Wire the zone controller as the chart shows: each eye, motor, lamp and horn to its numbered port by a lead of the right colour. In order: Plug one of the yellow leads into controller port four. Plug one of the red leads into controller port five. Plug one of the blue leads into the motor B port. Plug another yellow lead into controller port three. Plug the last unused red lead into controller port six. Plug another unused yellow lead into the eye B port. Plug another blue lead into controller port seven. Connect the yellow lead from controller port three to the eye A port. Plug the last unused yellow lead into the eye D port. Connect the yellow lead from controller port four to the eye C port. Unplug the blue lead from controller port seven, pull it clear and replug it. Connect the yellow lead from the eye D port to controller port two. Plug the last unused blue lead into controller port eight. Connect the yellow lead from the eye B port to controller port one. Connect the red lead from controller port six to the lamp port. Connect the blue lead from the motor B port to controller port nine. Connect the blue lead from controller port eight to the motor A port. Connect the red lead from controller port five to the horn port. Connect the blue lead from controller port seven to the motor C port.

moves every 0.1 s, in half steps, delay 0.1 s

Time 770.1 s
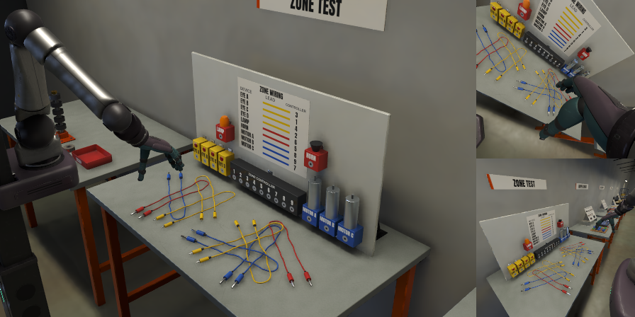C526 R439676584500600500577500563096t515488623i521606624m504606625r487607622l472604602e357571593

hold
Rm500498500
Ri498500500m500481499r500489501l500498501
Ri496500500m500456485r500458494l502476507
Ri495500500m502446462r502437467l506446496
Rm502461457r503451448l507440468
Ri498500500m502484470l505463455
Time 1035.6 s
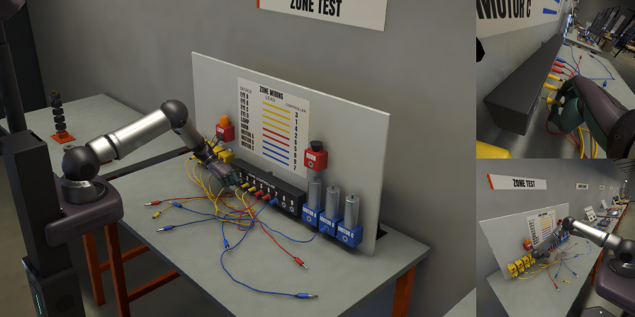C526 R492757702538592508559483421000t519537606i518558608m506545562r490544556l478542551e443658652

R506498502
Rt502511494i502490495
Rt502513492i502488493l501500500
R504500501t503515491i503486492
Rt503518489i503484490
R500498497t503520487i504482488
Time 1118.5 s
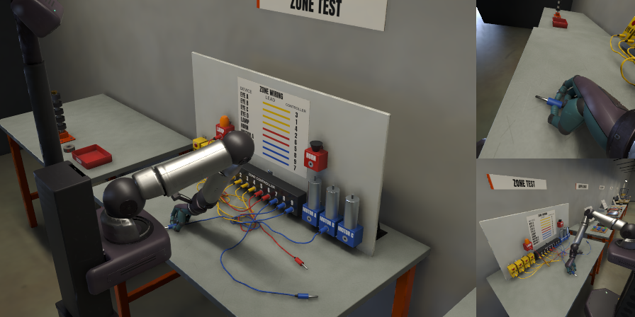C526 R435770646456588483464500593003t518533606i519558607m507545563r490542557l478542551e498657583

hold
R503476497500504500500t501513493i503484491r500501500e495478493
R510450495500510500500t502519489i504479486e495454479
R531424490501526501500t502520489r500501499e504438439
R553414483501546501500t502521488i504478485
R581416475503564500500
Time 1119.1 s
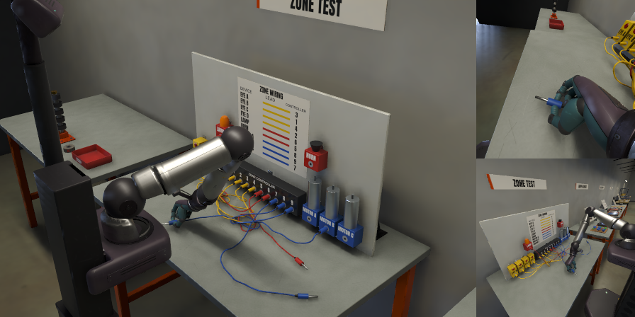C526 R437762645455588487472500596003t518534606i519558608m507545563r490543556l478542551e499649574

R600424472503574500500t503521487
R611438468501578501500
R614450468501580501500
R611462468501580501500
R610468470503580500500
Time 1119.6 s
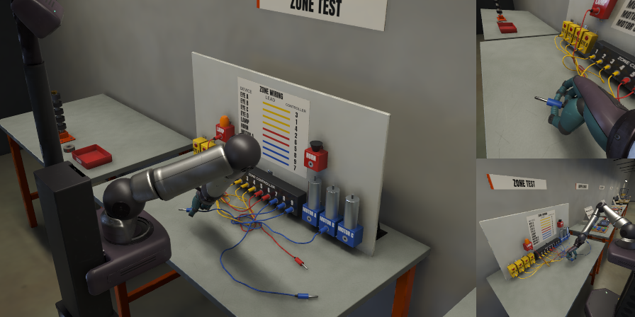C526 R461748640455588516531498595003t517534606i519558608m507545563r490543556l478542551e503648541

R609476471503580500500e502576371
R607480473501580499500e499582390
R605486473501580499500e497584417
R603490474501582499500
R602494476501582499500
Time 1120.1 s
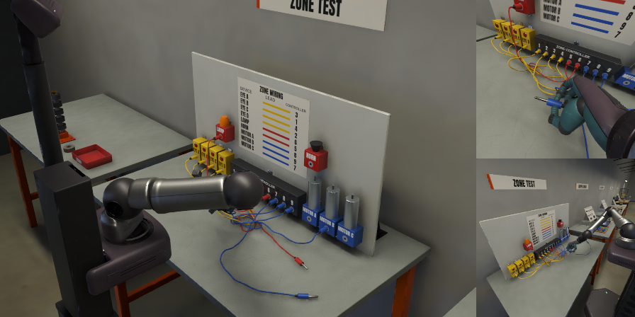C526 R482744636470588537574497567003t517534606i519558608m507545563r490543556l478542551e502663520

R602498476503582497500
R602502476501580496500e509556508
R603502477500580497500e511552526
R604504480500580497500e515546540
R604506480500582497500e518544549
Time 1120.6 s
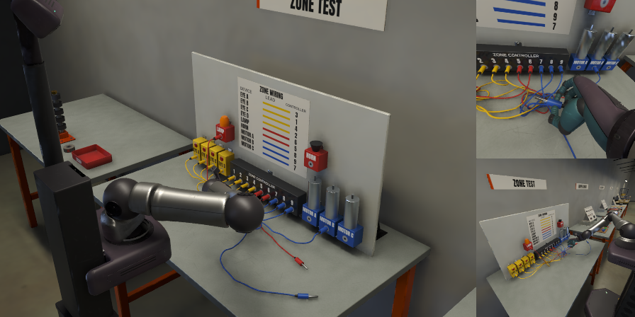C526 R505744631496588548599496515003t517534606i519558608m507545563r490543556l478542551e504674520

R606510480500582497500
R609512479500582497500
R614518481500582497500
R617524483498580496500e513540579
R614532486497576497500e510544579
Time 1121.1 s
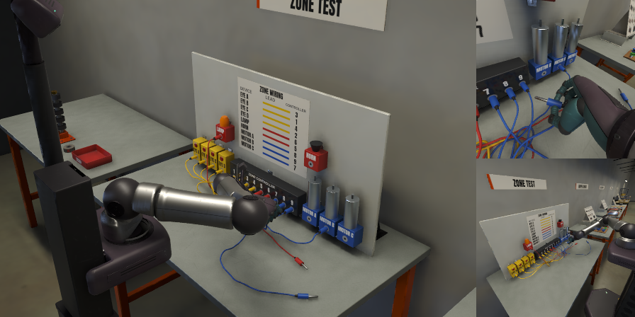C526 R529746627524587542590495458003t517534606i519558608m507545563r490543556l478542551e507682532

R607542491497568497500e506546580
R584550499499552499500e501546574
R558554507499534499500
R532540507499518499500
hold
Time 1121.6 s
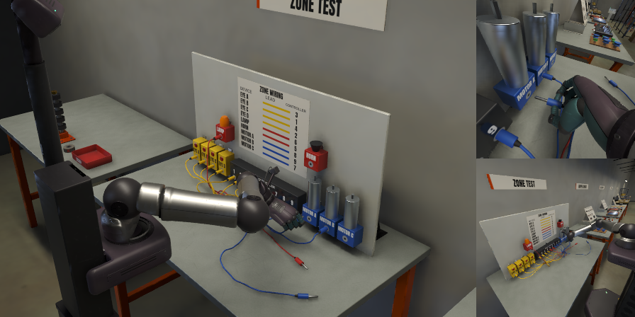C526 R549756625539588528567494426003t518534606i519558608m507545563r490543556l478542551e507691546

hold
hold
hold
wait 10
R501498501
R504498504
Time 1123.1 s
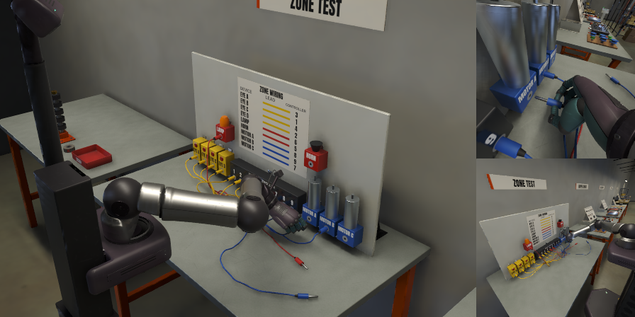C526 R550758626540588527565493424003t518534606i519558608m507545563r490543556l478542551e507691547

R507498507
R509498508
R509498508
R506498508
R506498508
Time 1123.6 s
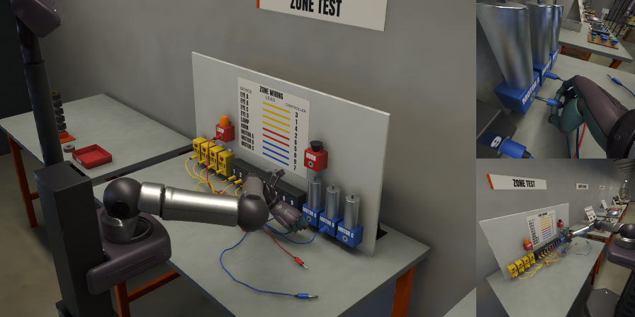C526 R552758627540588527565493424003t518534606i519558608m507545563r490543556l478542551e507691548

R505498507
R506498505
R506496505
R503496505
hold
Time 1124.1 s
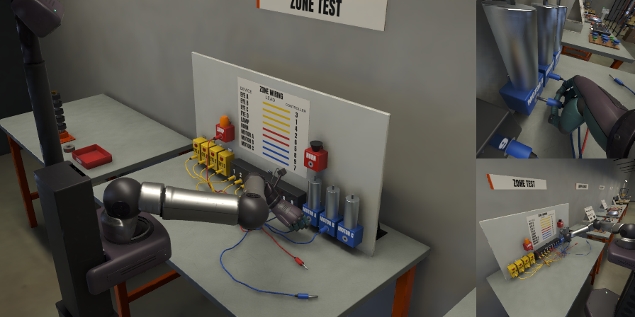C526 R553757629540588527565493424003t518534606i519558608m507545563r490543556l478542551e507691550

hold
hold
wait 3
R499498501
hold
hold
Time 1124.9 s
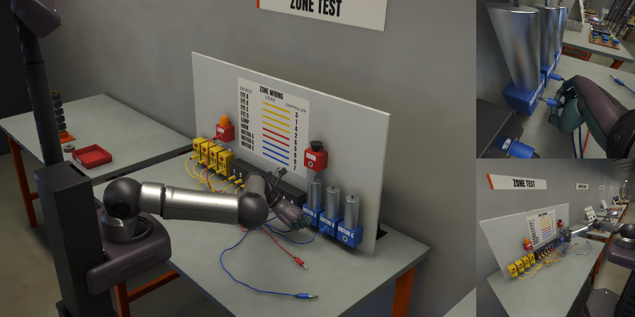C526 R553757629540588527565493424003t518534606i519558608m507545563r490543556l478542551e507691550

R497498500
Rt503521487i505478483
hold
hold
hold
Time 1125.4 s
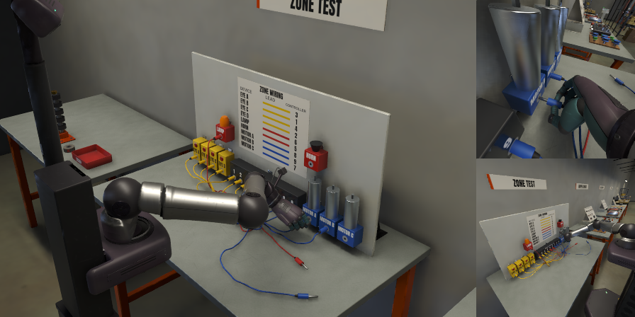C526 R553757630540588527565493424003t518534606i518558608m507545563r490543556l478542551e507691551

R502498504
R506498508
R508496512
R511496515
R514496515
R514498515
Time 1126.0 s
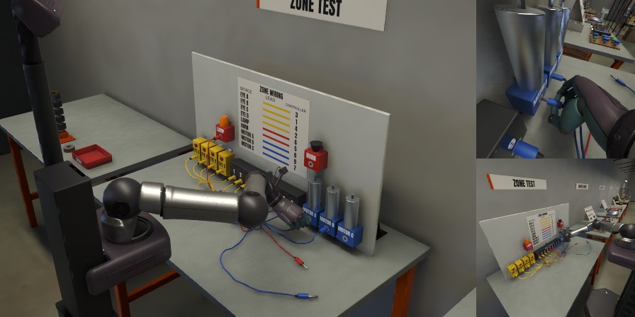C526 R555757631540588526565493424003t518534606i518558608m507545563r490543556l478542551e507691553

R514498518
R515498519
R517498520
R515498519
R511498515
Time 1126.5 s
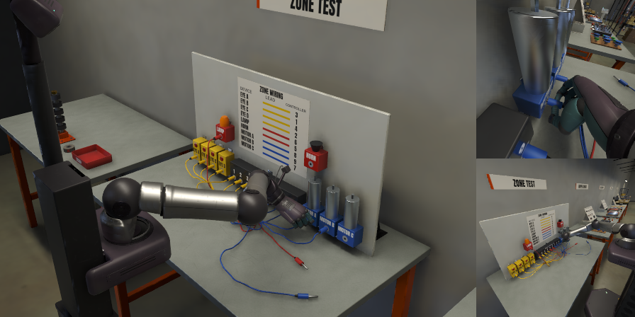C526 R557757633540588526565493424002t517534606i518558608m507545563r490543556l478542551e507691555

Rt503521487i505478485
hold
hold
R499498504
R493498499t503516491i504483489e499508489
R491498498t501506497i501493497e499508489
